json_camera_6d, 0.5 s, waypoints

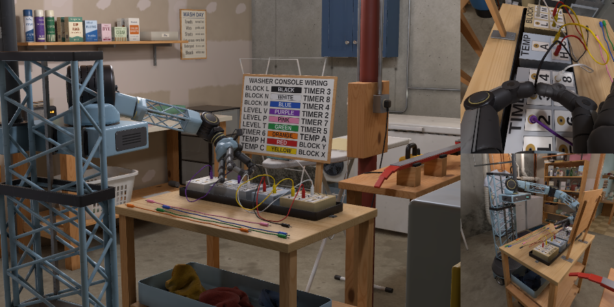R 69 77 2629, 59 68 -44, -64 5 -77, 0, tips 0 -16 158, 30 124 157, 0 7 161, -30 124 158. Base. Camera 607, -1 -99 -16
{"arm": {"position": [0.069, 0.077, 2.629], "rotation": [0.497, -0.734, -0.462, -0.638, 0.052, -0.768], "gripper": 0.000, "thumb": [0.000, -0.016, 0.158], "index": [0.030, 0.124, 0.157], "middle": [0.000, 0.007, 0.161], "ring": [-0.030, 0.124, 0.158]}, "base": [0.000, 0.000, 0.000]}

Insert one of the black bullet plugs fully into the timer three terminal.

{"arm": {"position": [0.072, 0.086, 2.628], "rotation": [0.494, -0.733, -0.468, -0.638, 0.060, -0.767], "gripper": 0.000, "thumb": [0.000, 0.006, 0.146], "index": [0.030, 0.110, 0.168], "middle": [0.000, -0.022, 0.139], "ring": [-0.030, 0.110, 0.169]}, "base": [0.000, 0.000, -0.001]}
